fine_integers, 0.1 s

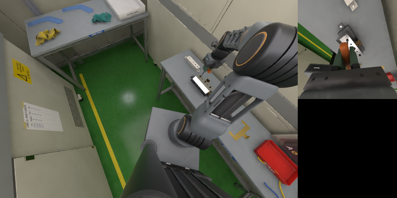R 473 -92 152, -1 0 -100, 28 -96 -1, 15. Base. Camera -6 179 667, 35 8 -93, 22 -98 0
47255,-9162,15170,-31047,-4463,115,1516,0,0,0

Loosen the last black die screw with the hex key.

47255,-9151,15064,-28907,-12229,131,0,0,0,-1
